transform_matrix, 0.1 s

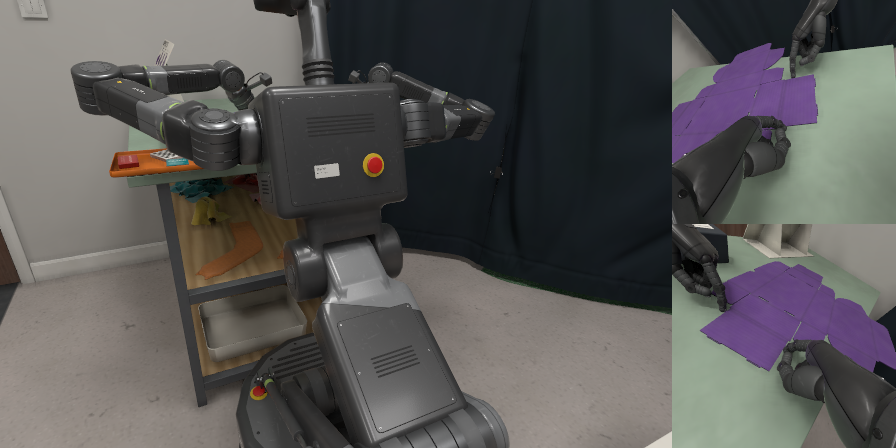R 467 -217 828, -17 24 -96, 92 40 -7, 0, tips 33 78 95, 29 111 121, 6 40 64, -10 38 59, -22 38 55. L 451 27 831, -21 -11 -97, -70 71 7, 0, tips 33 -78 94, 30 -105 123, 5 -40 64, -10 -38 59, -22 -38 55. Base. Camera -698 326 1148, 81 -37 -44, -41 -91 2
right matrix: -0.363 0.916 -0.171 0.467 0.888 0.396 0.236 -0.217 0.284 -0.066 -0.957 0.828; gripper: 0.000; thumb: 0.033 0.078 0.095; index: 0.029 0.111 0.121; middle: 0.006 0.040 0.064; ring: -0.010 0.038 0.059; little: -0.022 0.038 0.055
left matrix: -0.680 -0.701 -0.214 0.451 -0.695 0.710 -0.113 0.027 0.231 0.072 -0.970 0.831; gripper: 0.000; thumb: 0.033 -0.078 0.094; index: 0.030 -0.105 0.123; middle: 0.005 -0.040 0.064; ring: -0.010 -0.038 0.059; little: -0.022 -0.038 0.055
base: 0.000 0.000 0.000

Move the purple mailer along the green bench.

right matrix: -0.404 0.892 -0.203 0.445 0.871 0.443 0.212 -0.233 0.279 -0.091 -0.956 0.824; index: 0.032 0.104 0.123; middle: 0.006 0.041 0.064
left matrix: -0.734 -0.637 -0.236 0.423 -0.640 0.765 -0.072 0.006 0.226 0.098 -0.969 0.826; thumb: 0.033 -0.078 0.095; index: 0.034 -0.114 0.120
